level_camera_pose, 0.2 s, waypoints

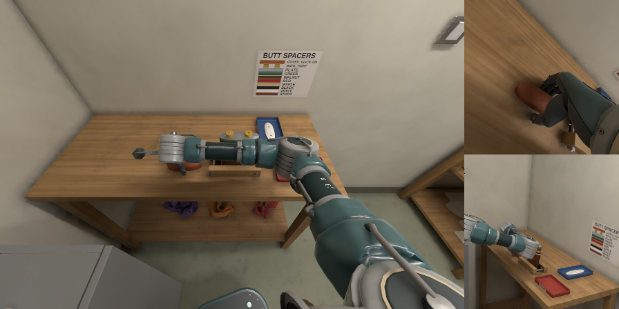R -178 531 419, 0 100 0, -10 0 99, 56, tips 15 10 124, 21 82 125, 4 80 125, -13 81 122, -27 94 107. Base. Head -18 48. Camera 1365, 1 75 66, 100 -1 0
R455633355500600500490500599056t500500500i500500500m500500500r500500500l500500500 B500500500 E500500

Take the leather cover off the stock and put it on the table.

R456631355501600500490500599062t500499500i500504500m499503500r500501500l499500500
